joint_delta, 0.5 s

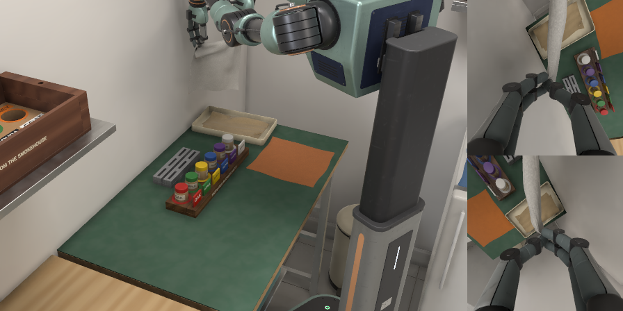R joints 72 -12 29 1 -94 12, 718 -86 387, 10 11 -99, 99 -1 10, 0, tips 0 -4 146, 12 2 146, -12 5 147. L joints 67 -12 39 -1 -97 9, 716 91 388, 15 -10 -98, -99 1 -15, 0, tips 0 5 146, 12 -3 148, -12 -3 147. Torso joints 926. Base. Camera -836 1111 1106, 67 -51 -54, -60 -80 2

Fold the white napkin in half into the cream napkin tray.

R485499528497486499500t500522487i500485492m500481490 L494499510499496500500t500477487i500519490m500518490 B500500500
